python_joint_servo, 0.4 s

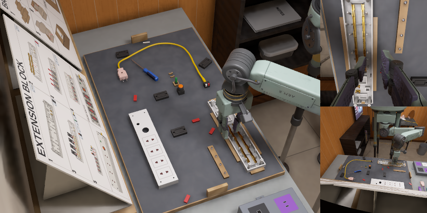R joints -86 97 77 126 76 97 -135, 575 143 83, 0 1 -100, 100 6 0, 27. Torso joints 608. Base. Camera 972 861 1124, -17 -63 -76, -96 28 -2
arm.servo_j([-1.497, 1.697, 1.337, 2.195, 1.334, 1.689, -2.357])
arm.gripper.move(0.027)
torso.move(0.608)
base.move(0.000, 0.000, 0.000)

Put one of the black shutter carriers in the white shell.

arm.servo_j([-1.213, 1.724, 1.399, 1.973, 1.363, 1.671, -2.414])
arm.gripper.move(0.050)
